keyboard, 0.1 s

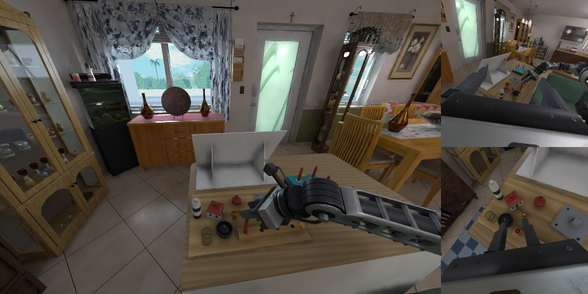R 82 360 305, -52 71 47, 67 0 74, 33. L -308 95 178, 82 7 57, 56 5 -82, 110. Base. Camera 493, 0 45 89, 100 0 0

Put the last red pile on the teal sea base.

R> f9
